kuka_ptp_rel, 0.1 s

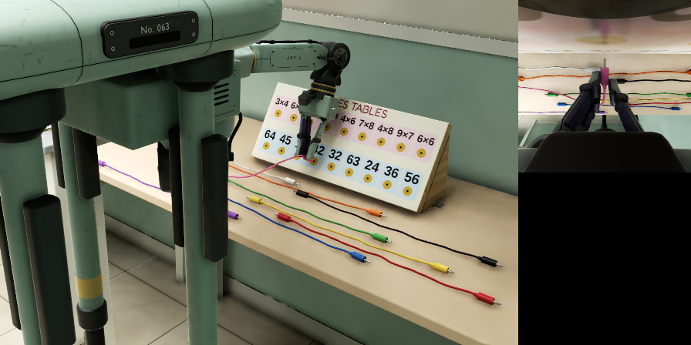R joints -46 101 98 68 -110 -104 -21, 764 139 88, -33 0 -94, 0 -100 0, 13. Torso joints 614. Base. Camera -395 -631 636, 72 57 -40, 63 -77 3

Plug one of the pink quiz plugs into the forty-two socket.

PTP_REL {A1 0.23, A2 -0.10, A3 0.04, A4 -0.50, A5 0.12, A6 -0.06, A7 0.26}
GRIP(0.2)
